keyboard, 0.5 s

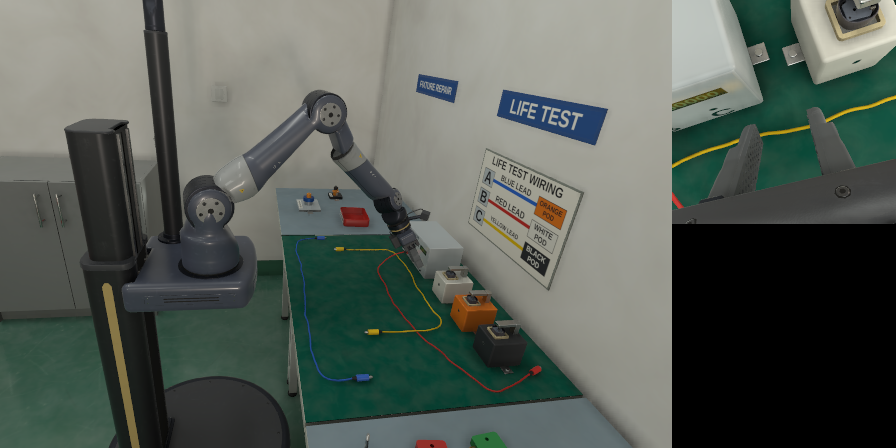R 305 584 1087, 52 85 -3, 12 -10 -99, 40. Base. Camera 665, 3 40 91, 100 -8 0

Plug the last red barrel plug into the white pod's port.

> d22 f2 s129 k1 e3 j7
